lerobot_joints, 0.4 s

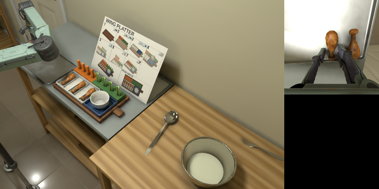R joints 45 99 -80 120 -78 94 -99, 622 112 29, 0 0 -100, 9 100 0, 37. Torso joints 603. Base. Camera 28 -1244 1035, 51 45 -74, 66 -75 0
{"j1.pos": 45.2, "j2.pos": 98.7, "j3.pos": -80.2, "j4.pos": 119.9, "j5.pos": -77.7, "j6.pos": 94.0, "j7.pos": -99.0, "grip.pos": 30, "t1.pos": 603.4, "forward.pos": 0.0, "left.pos": 0.0, "turn_left.pos": 0.0}

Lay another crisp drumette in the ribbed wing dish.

{"j1.pos": 45.2, "j2.pos": 98.7, "j3.pos": -80.2, "j4.pos": 119.9, "j5.pos": -77.7, "j6.pos": 94.0, "j7.pos": -99.0, "grip.pos": 15, "t1.pos": 603.4, "forward.pos": 0.0, "left.pos": -0.1, "turn_left.pos": 0.0}
